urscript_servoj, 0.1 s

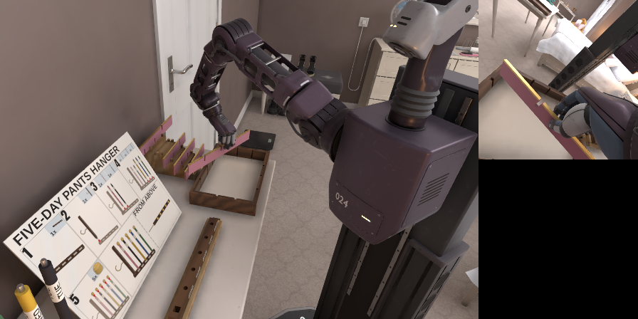R joints -30 123 -68 83 -1 66 -19, 98 -551 900, 2 -7 -100, -48 88 -7, 0, tips 14 34 104, 19 48 104, 3 46 102, -8 34 56, -18 33 50. Torso joints 646. Base. Camera 585 283 1467, -46 -70 -54, -85 52 6
servoj([-0.5155, 2.1481, -1.1877, 1.4557, -0.0106, 1.1567, -0.3263])
rq_move(254)
set_thumb([0.014, 0.034, 0.104])
set_index([0.019, 0.048, 0.104])
set_middle([0.003, 0.046, 0.102])
set_ring([-0.008, 0.034, 0.056])
set_little([-0.018, 0.033, 0.050])
set_torso([0.646])
set_base([0.000, 0.000, 0.0000])

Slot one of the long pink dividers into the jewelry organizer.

servoj([-0.5735, 2.1300, -1.1102, 1.4955, -0.1897, 1.0801, -0.4518])
set_thumb([0.015, 0.047, 0.099])
set_index([0.018, 0.042, 0.102])
set_middle([0.004, 0.042, 0.100])
set_ring([-0.009, 0.033, 0.055])
set_little([-0.018, 0.032, 0.050])
